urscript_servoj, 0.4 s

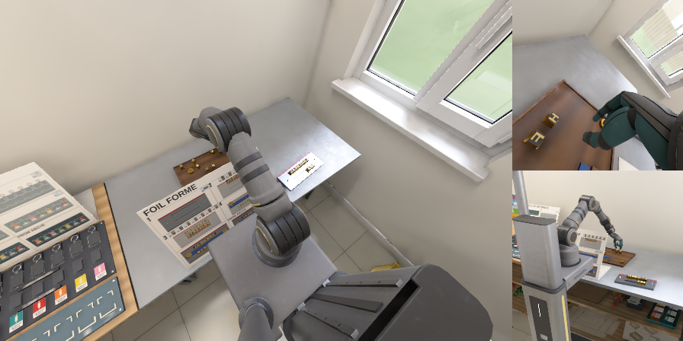R joints 2 54 4 79 -46 64 128, 534 -97 80, -1 -1 -100, -17 -99 1, 13, tips 13 22 104, 13 58 106, 6 36 62. Torso joints 588. Base. Head -34 58. Camera -3 120 766, 44 -30 -84, -57 -82 0
servoj([0.0298, 0.9436, 0.0744, 1.3831, -0.7964, 1.1188, 2.2277])
rq_move(215)
set_thumb([0.013, 0.022, 0.104])
set_index([0.013, 0.058, 0.106])
set_middle([0.006, 0.036, 0.062])
set_torso([0.588])
set_base([0.000, 0.000, 0.0000])
set_head([-0.6015, 1.0046])

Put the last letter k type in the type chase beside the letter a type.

servoj([-0.0532, 1.0289, 0.1134, 1.2772, -0.9890, 0.8863, 1.9264])
rq_move(214)
set_index([0.013, 0.057, 0.106])
set_middle([0.006, 0.036, 0.063])
